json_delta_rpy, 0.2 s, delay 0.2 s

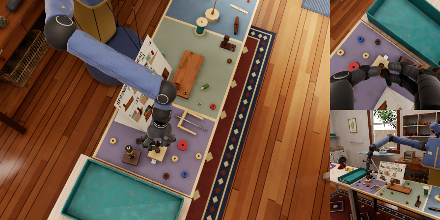R 970 -583 180, 14 -27 -95, -66 -74 11, 16, tips 0 -22 159, 15 15 159, -15 18 160. Base. Camera 1156 -828 1430, -20 30 -93, 78 63 3

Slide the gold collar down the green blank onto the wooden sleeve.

{"arm": {"position": {"x": 0.4, "y": -0.3, "z": -4.7}, "rotation": {"roll": -6.8, "pitch": -3.8, "yaw": 0.2}, "grip": 0.00}}
